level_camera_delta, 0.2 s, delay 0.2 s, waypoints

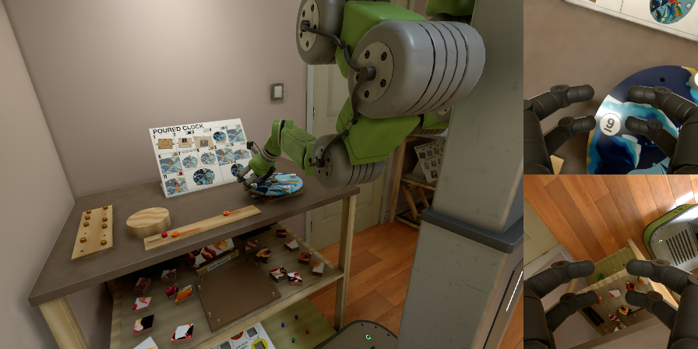R 508 286 1004, 0 100 0, 1 0 -100, 30, tips 18 -23 131, 18 23 131, -18 23 131, -18 -23 131. L -62 321 800, -47 78 41, 66 0 75, 32, tips 19 24 131, 18 -24 131, -18 -23 130, -18 24 130. Base. Camera 1211, -2 34 94, 100 5 0

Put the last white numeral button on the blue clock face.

R500500500t500500500i500500500m500500500r500500500 L500471500500500500500t500500500i500500500m500499501r500500501 B500499500
